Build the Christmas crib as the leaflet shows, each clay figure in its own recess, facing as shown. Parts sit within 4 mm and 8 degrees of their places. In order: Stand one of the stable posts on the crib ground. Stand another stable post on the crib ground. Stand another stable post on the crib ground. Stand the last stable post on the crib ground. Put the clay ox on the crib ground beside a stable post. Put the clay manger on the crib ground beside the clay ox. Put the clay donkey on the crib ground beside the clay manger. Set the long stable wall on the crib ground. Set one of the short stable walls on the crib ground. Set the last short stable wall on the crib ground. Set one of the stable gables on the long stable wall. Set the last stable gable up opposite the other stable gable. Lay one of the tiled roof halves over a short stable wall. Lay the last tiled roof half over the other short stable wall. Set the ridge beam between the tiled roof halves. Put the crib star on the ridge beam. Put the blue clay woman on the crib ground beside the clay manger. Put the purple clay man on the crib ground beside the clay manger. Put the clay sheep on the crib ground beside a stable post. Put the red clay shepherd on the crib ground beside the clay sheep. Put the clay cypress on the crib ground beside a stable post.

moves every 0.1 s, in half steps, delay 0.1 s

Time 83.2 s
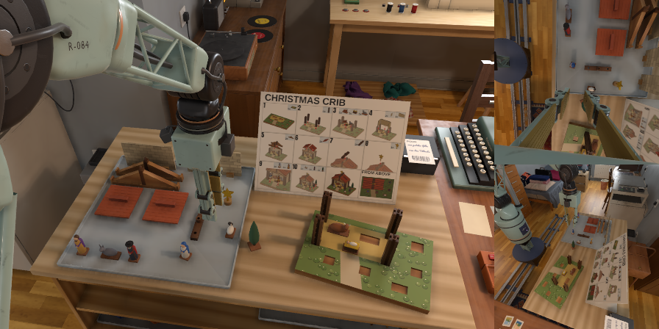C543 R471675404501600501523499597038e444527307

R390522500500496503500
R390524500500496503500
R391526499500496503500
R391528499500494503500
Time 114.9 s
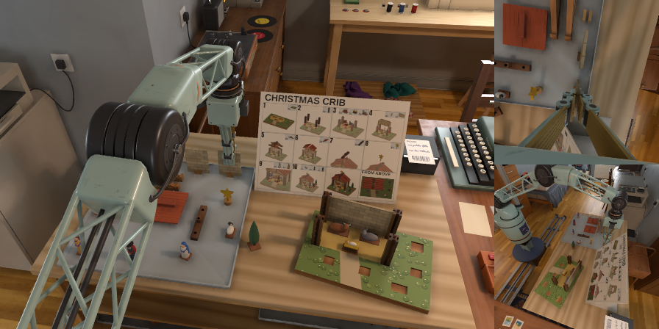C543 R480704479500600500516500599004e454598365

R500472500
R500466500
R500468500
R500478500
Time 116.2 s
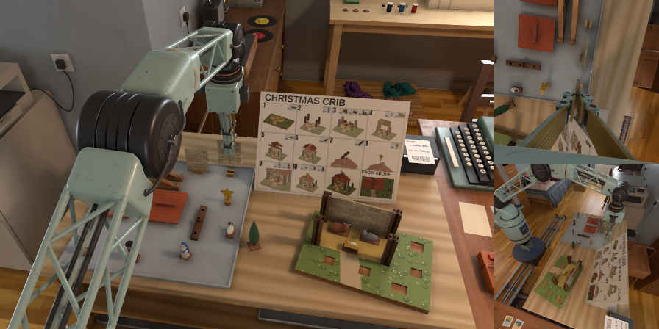C543 R481691475500600501516499599004e454591362

R537440420502486499500
R549442414502476499500
R560446416503468498500
R572454422502464496500
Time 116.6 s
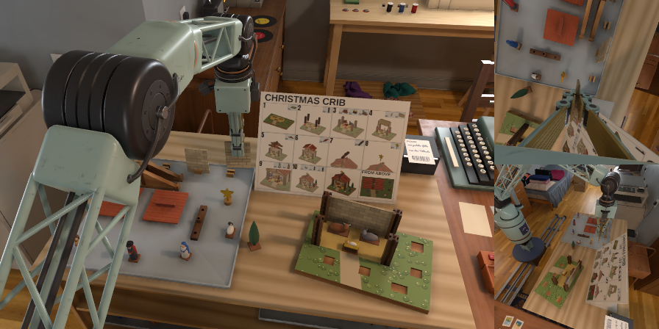C543 R489679460501600504503496600004e456569348

R582458429504462495500
R593466437504460495500
R598472441503460493500
R601478446503462493500
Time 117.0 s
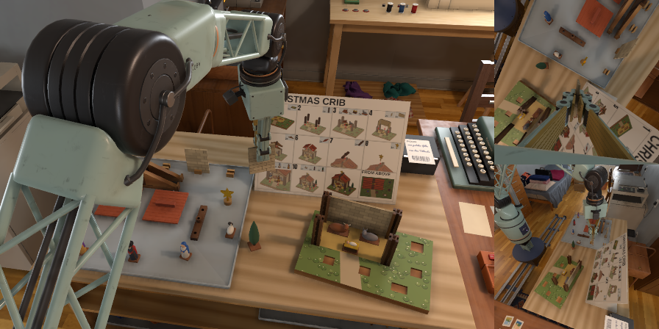C543 R509671444502600509471492595004e465552331

R601482448504464492500
R603482449504462492500
R603488449503462490500
R603490449505462489500
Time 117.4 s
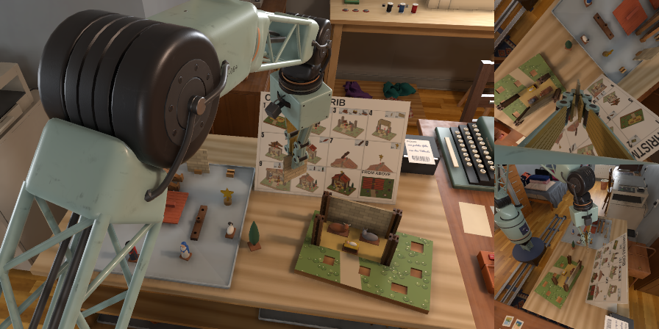C543 R530668433504599514446491584004e475548322

R601492446505462489500
R602494443505462489500
R600496441504464488500
R599500440504464488500
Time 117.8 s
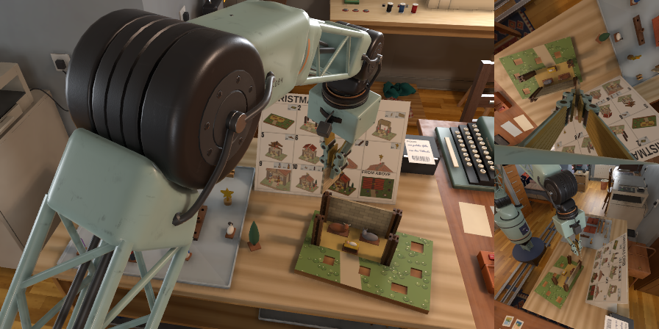C543 R549666423505598518427491568004e482546315

R598500438504464488500
R597502436504464488500
R593504437504466488500
R580508443502474489500
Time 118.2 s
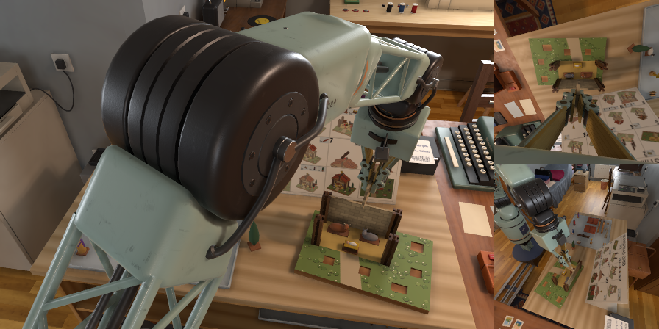C543 R569667411507597523411496546004e491544307

R567510453500484493500
R549512465499492496500
R533514477
R515516490
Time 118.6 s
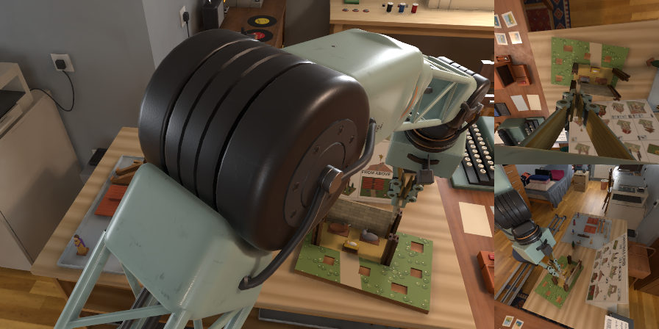C543 R582669401508596525407498536004e499545301

R505518497499500498500
R502514499
R500506500499500498500
R499500498
